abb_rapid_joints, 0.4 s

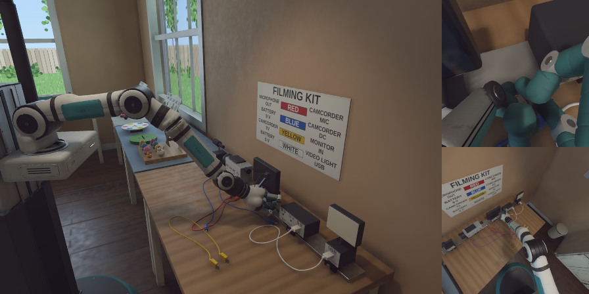R joints 6 75 67 -24 -17 163, 897 -49 41, 81 4 -58, -44 -61 -66, 20, tips 0 23 110, 26 -8 108, 5 5 145, 16 -18 82, -9 2 145. Torso joints 738. Base. Camera 625 -966 649, 6 94 -34, 100 -7 -2
MoveAbsJ [5.5,74.6,66.8,-24.4,-17.3,162.6], vmax, fine, tool0;
g_MoveTo 20.1;
Set_thumb [0.0,22.9,110.2];
Set_index [26.1,-8.2,108.1];
Set_middle [5.5,4.7,144.7];
Set_ring [15.9,-18.1,82.2];
Set_little [-8.7,1.9,144.6];
Set_torso [737.6];
Set_base [0.0,0.0,0.0];

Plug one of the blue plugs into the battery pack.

MoveAbsJ [5.5,73.9,68.5,-23.3,-18.2,161.4], vmax, fine, tool0;
g_MoveTo 23.7;
Set_thumb [0.0,28.0,100.4];
Set_index [26.2,-8.2,108.0];
Set_middle [5.7,8.2,146.3];
Set_ring [12.6,-17.2,93.0];
Set_little [-6.7,2.1,143.6];
Set_base [0.0,-0.2,0.0];
